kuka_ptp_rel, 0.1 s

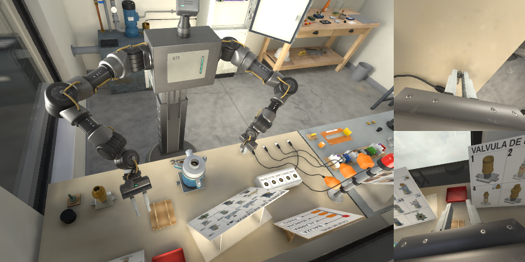R joints 98 53 -124 100 -18 -31 -62, 686 -364 258, 78 7 -62, 9 -100 0, 32. L joints 74 42 -114 101 -57 -18 -109, 440 312 30, 0 0 -100, -97 -26 0, 13. Torso joints 869. Base. Camera 985 -350 1082, -57 31 -76, 36 93 11

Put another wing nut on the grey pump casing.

R: PTP_REL {A1 -0.03, A2 -0.05, A3 0.00, A4 -0.09, A5 0.01, A6 0.05, A7 0.00}
L: PTP_REL {A1 1.61, A2 -0.55, A3 1.35, A4 2.35, A5 -2.79, A6 0.52, A7 6.80}
L: GRIP(0.0)
